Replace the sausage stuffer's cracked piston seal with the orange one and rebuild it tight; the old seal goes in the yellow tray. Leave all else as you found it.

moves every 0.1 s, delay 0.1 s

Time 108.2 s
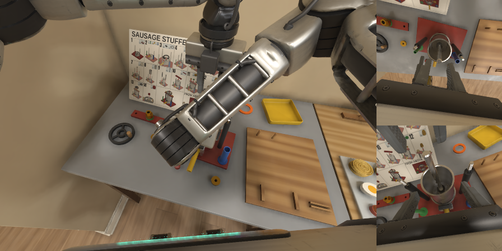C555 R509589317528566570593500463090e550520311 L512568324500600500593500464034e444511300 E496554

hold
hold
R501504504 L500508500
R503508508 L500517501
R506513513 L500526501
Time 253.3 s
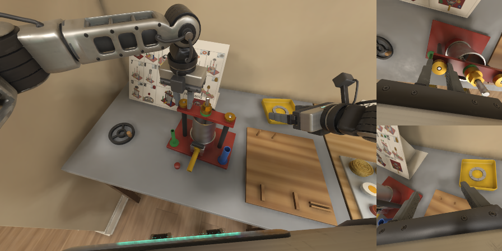C555 R574590329477566572595500531089e629526238 L495586330500600500590500456028e429531301 E496554

L501500500500561500500
L501500500500561500500
L501500500500560500500
L501500500500560500500
L501500500500561500500
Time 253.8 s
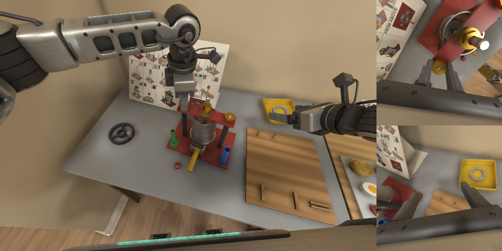C555 R574590329477566572595500531089e629526238 L495586330500600500500500400028e429530301 E496554

L501500500500561501500
L501500499500561501500
L501500499499560500500
L501500499499560500500
L501500499499561500500
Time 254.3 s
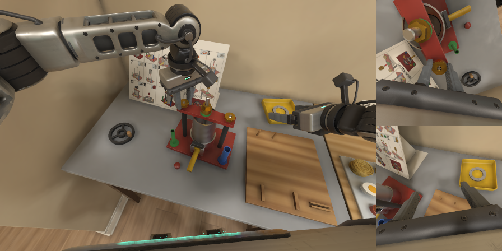C555 R574590329477566572595500531089e629526238 L495586330500600500406500466028e429530301 E496554

L501500499499561501500
L500500499500561501500
L500499499500556501500
L500499499500536501500
hold
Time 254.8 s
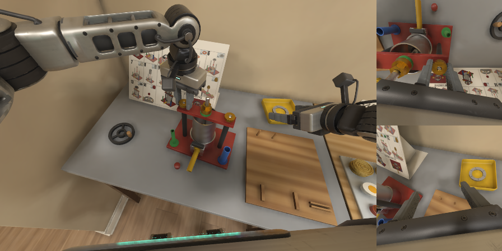C555 R574590329477566572595500531089e629526237 L495586330500600500420500560028e429530301 E496554

hold
hold
L500499499500500501516
hold
hold
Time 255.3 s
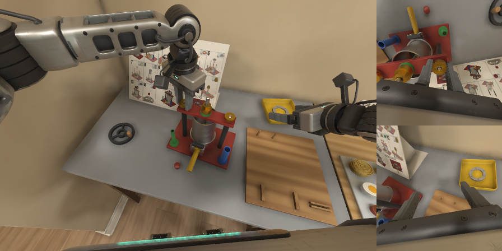C555 R574590329477566572595500531089e629526238 L495586330500600500428500569044e430529301 E496554

hold
L500501501500486500500
L500500501500463500500
L500500500500446499500
L500500500500440499500
